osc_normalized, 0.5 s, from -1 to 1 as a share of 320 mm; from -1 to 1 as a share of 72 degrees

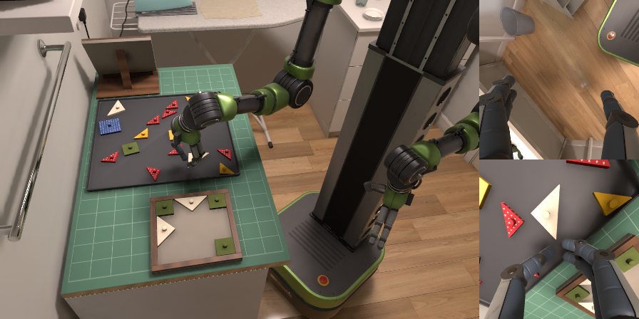R 502 -287 61, 1 1 -100, -31 95 1, 10, tips 0 -14 145, 12 13 147, -12 13 147. L 213 239 21, 36 24 -90, -89 -20 -41, 126, tips 0 75 145, 12 -74 147, -12 -74 147. Base. Camera 895 369 870, -47 -50 -73, -76 64 5

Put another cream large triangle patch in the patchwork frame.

[-0.072, -0.057, -0.033, -0.003, 0.000, -0.072, 0.84, 0.000, 0.000, 0.000, 0.000, 0.000, 0.000, 0.000, 0.000, 0.000, 0.000, 0.000, 0.000, 0.000, 0.000, 0.000, -1.00, 0.000, 0.000, 0.000, 0.000, 0.000, 0.000, 0.000, 0.000, 0.000, 0.000, 0.000, 0.000]
